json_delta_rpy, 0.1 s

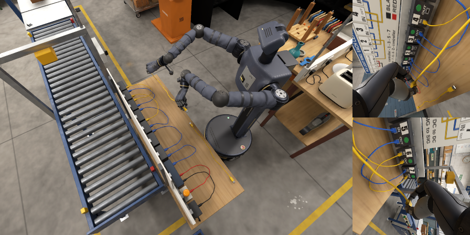R 717 -388 201, 25 -62 -74, 93 37 0, 4, tips 15 33 124, 16 59 126, 7 45 64, -10 42 57, -22 41 52. L 553 21 203, -25 62 -74, -93 -37 0, 3, tips 16 -35 125, 16 -61 126, 7 -45 64, -10 -42 57, -22 -42 52. Base. Camera 765 643 1227, -12 -48 -87, -96 27 -2

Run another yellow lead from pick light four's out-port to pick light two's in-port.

{"right": {"grip": 0.00}, "left": {"grip": 0.00}, "base": {"forward": 11.2, "left": 0.3, "turn_left": 3.0}}
